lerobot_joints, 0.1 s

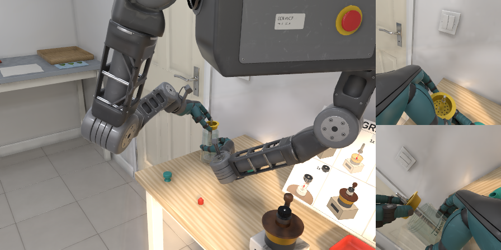R joints -3 -7 -44 55 77 61 22, 447 7 69, 89 39 -24, 40 -92 1, 59, tips 15 10 124, 21 83 125, 4 84 125, -13 85 122. L joints 6 20 -30 91 61 -46 4, 455 13 147, -25 -64 -72, -93 36 0, 34, tips 15 -12 125, 15 -78 126, 7 -43 70, -10 -41 62. Torso joints 619. Base. Camera -594 312 635, 89 -19 -41, -20 -98 1
{"right_j1.pos": -3.0, "right_j2.pos": -6.5, "right_j3.pos": -44.5, "right_j4.pos": 55.5, "right_j5.pos": 76.9, "right_j6.pos": 61.4, "right_j7.pos": 21.7, "right_grip.pos": 61, "right_thumb_x.pos": 15.5, "right_thumb_y.pos": 9.7, "right_thumb_z.pos": 124.4, "right_index_x.pos": 21.2, "right_index_y.pos": 82.6, "right_index_z.pos": 125.2, "right_middle_x.pos": 4.1, "right_middle_y.pos": 84.0, "right_middle_z.pos": 125.3, "right_ring_x.pos": -12.6, "right_ring_y.pos": 84.7, "right_ring_z.pos": 121.8, "left_j1.pos": 5.8, "left_j2.pos": 19.6, "left_j3.pos": -29.6, "left_j4.pos": 91.5, "left_j5.pos": 61.1, "left_j6.pos": -46.1, "left_j7.pos": 4.4, "left_grip.pos": 36, "left_thumb_x.pos": 15.0, "left_thumb_y.pos": -11.7, "left_thumb_z.pos": 124.6, "left_index_x.pos": 14.9, "left_index_y.pos": -78.0, "left_index_z.pos": 125.5, "left_middle_x.pos": 6.5, "left_middle_y.pos": -43.5, "left_middle_z.pos": 70.3, "left_ring_x.pos": -9.8, "left_ring_y.pos": -40.6, "left_ring_z.pos": 62.2, "t1.pos": 618.7, "forward.pos": 0.0, "left.pos": 0.0, "turn_left.pos": 0.0}

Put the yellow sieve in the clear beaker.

{"right_j1.pos": -3.0, "right_j2.pos": -6.5, "right_j3.pos": -44.5, "right_j4.pos": 55.5, "right_j5.pos": 77.0, "right_j6.pos": 61.3, "right_j7.pos": 21.7, "right_grip.pos": 45, "right_thumb_x.pos": 16.3, "right_thumb_y.pos": 28.3, "right_thumb_z.pos": 122.5, "right_index_x.pos": 21.0, "right_index_y.pos": 71.9, "right_index_z.pos": 124.3, "right_middle_x.pos": 4.2, "right_middle_y.pos": 78.5, "right_middle_z.pos": 124.5, "right_ring_x.pos": -12.5, "right_ring_y.pos": 81.9, "right_ring_z.pos": 121.7, "left_j1.pos": 5.8, "left_j2.pos": 19.1, "left_j3.pos": -29.9, "left_j4.pos": 89.1, "left_j5.pos": 62.1, "left_j6.pos": -44.8, "left_j7.pos": 2.1, "left_grip.pos": 20, "left_thumb_x.pos": 15.2, "left_thumb_y.pos": -13.7, "left_thumb_z.pos": 124.5, "left_index_x.pos": 15.2, "left_index_y.pos": -76.2, "left_index_z.pos": 125.3, "left_middle_x.pos": 6.5, "left_middle_y.pos": -43.5, "left_middle_z.pos": 70.2, "left_ring_x.pos": -9.9, "left_ring_y.pos": -40.6, "left_ring_z.pos": 62.8, "t1.pos": 618.7, "forward.pos": -0.1, "left.pos": -0.1, "turn_left.pos": 0.0}
